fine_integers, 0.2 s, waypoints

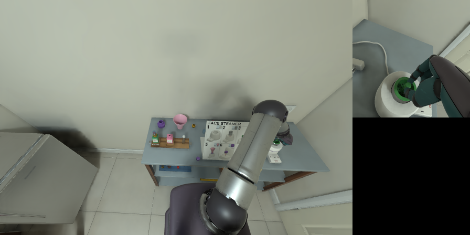R 467 -557 131, 24 -7 -97, -22 -98 2, 1, tips 15 36 123, 16 59 124, 7 45 63, -10 43 56, -22 42 50. Base. Head 0 49. Camera 21 151 874, 66 0 -75, 0 -100 0
46706,-55726,13103,30511,-3303,3924,71,1526,3586,12294,1588,5853,12426,690,4461,6320,-1006,4335,5560,-2216,4200,5043,0,0,0,-7,8490

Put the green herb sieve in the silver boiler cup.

46730,-55723,12982,30601,-3354,3831,0,1526,3585,12394,1588,5752,12426,686,4468,6321,-1018,4357,5549,-2147,4118,5108,3,-30,-1,-22,8492
